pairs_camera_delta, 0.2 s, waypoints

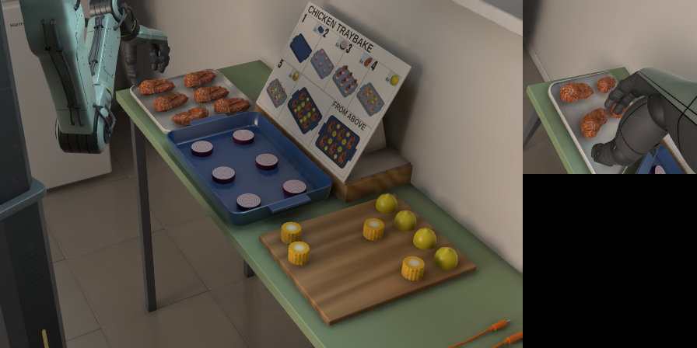R -298 -267 2008, 4 81 59, 53 -52 67, 65, tips 19 14 148, 31 98 150, 8 98 150, -13 48 79. Base. Camera 1900, 2 -83 -56

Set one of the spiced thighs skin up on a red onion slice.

position x=+11 y=+2 z=+15 rotation rx=+0.9 ry=-11.4 rz=-11.2 grip=+1 thumb thumb_x=+0 thumb_y=+0 thumb_z=+0 index index_x=+0 index_y=-1 index_z=+0 middle middle_x=+0 middle_y=+0 middle_z=+0 ring ring_x=+0 ring_y=+0 ring_z=+0 | base forward=+0 left=+0 turn_left=+0.0
